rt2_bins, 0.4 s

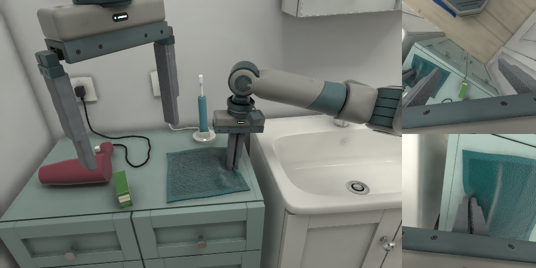R 603 -393 14, 8 8 -99, 66 74 11, 5. L 520 -52 312, 0 0 -100, 0 100 0, 128. Camera 227 117 500, 60 -62 -51, -74 -67 -6

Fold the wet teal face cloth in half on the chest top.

0 136 136 144 128 128 128 247 128 128 128 128 128 128 0
